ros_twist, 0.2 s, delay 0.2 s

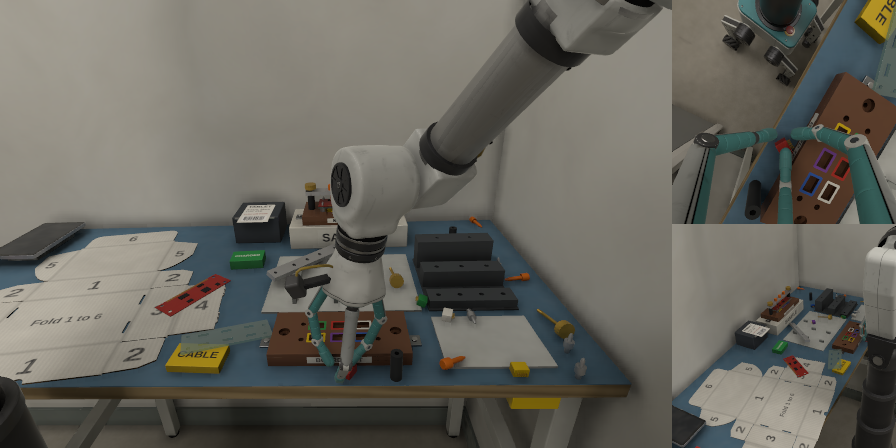R 195 -383 22, 8 15 -99, 99 7 9, 20, tips 0 -16 199, 14 8 200, -13 10 199. Base. Camera -220 -435 435, 91 11 -41, 10 -99 -4

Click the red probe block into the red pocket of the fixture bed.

twist: {linear: {x: 0.012, y: 0.001, z: 0.070}, angular: {x: 0.00, y: 0.00, z: 0.00}}
gripper: {position: 0.021}
thumb: {thumb_x: 0.000, thumb_y: 0.000, thumb_z: 0.000}
index: {index_x: 0.000, index_y: 0.000, index_z: 0.000}
middle: {middle_x: -0.002, middle_y: -0.006, middle_z: 0.001}
cmd_vel: {linear: {x: 0.000, y: 0.000}, angular: {z: 0.00}}
